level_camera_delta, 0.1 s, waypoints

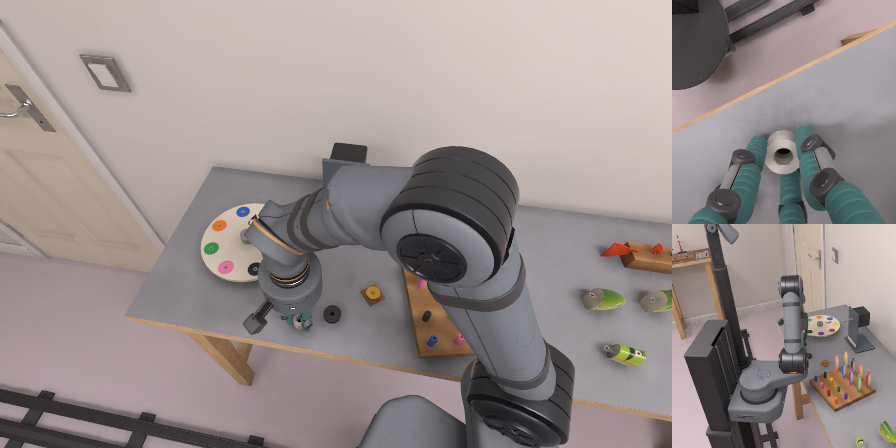R -73 647 255, 0 100 0, -99 0 -12, 28. Base. Camera 668, 0 79 61, 100 0 0

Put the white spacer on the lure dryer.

R501485501500500499473 B500499500
